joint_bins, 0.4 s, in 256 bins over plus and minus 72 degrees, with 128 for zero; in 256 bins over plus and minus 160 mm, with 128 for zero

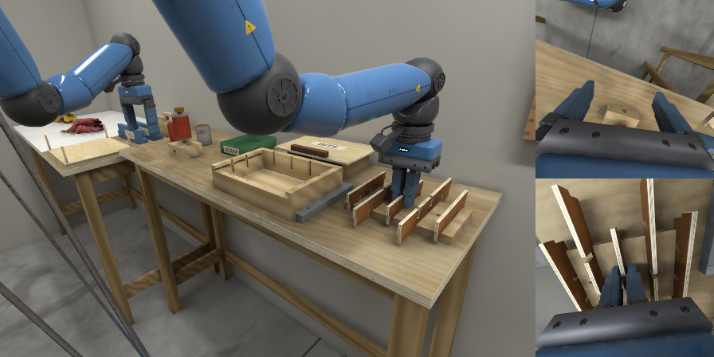R joints 22 20 74 0 -94 -10, 523 -393 887, 0 0 -100, 20 98 0, 12. L joints 18 11 104 0 -114 -18, 467 344 982, 0 0 -100, 0 100 0, 94. Torso joints 793. Base. Camera -67 -489 1172, 75 54 -38, 56 -83 -6

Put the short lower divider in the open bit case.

128 128 129 128 127 128 0 128 128 128 128 128 128 255 128 128 128 128
